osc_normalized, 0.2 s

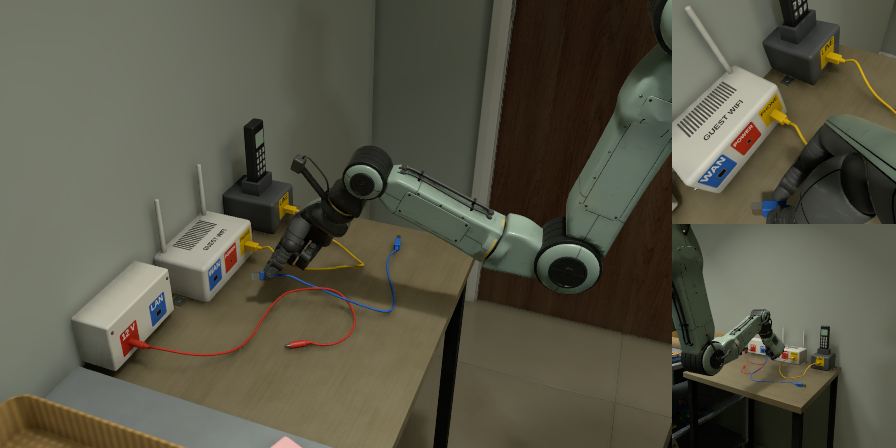R 658 112 849, 40 63 -67, 41 -77 -48, 0, tips 18 42 149, 22 67 151, 8 54 76, -13 52 68. Base. Camera 133 1035 1608, 34 -78 -53, -92 -40 0

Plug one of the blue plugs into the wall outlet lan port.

[0.032, 0.078, 0.006, 0.169, 0.111, -0.091, 1.00, 0.004, 0.001, 0.006, 0.000, 0.000, 0.000, 0.000, 0.000, 0.000, 0.000, 0.000, 0.000, 0.000, 0.000, 0.000]
